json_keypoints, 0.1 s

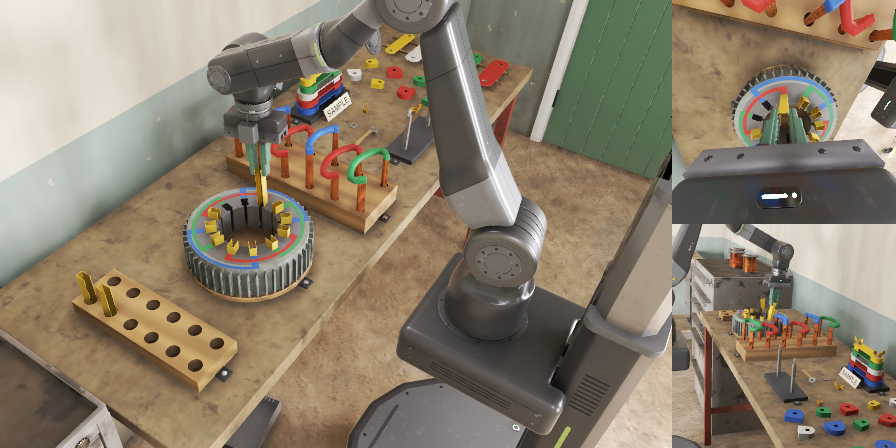R 548 36 163, -10 6 -99, -96 -26 8, 13. Base. Camera -65 776 891, 37 -64 -67, -84 -54 5
{"arm": {"points": [559.9, 29.2, 282.0, 563.6, 40.6, 161.5, 531.9, 31.8, 164.2]}, "base": [0.0, 0.0, 0.000]}

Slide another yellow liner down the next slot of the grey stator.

{"arm": {"points": [542.3, 39.7, 270.3, 554.2, 44.7, 150.0, 525.1, 36.9, 150.6]}, "base": [0.0, 0.1, 0.000]}
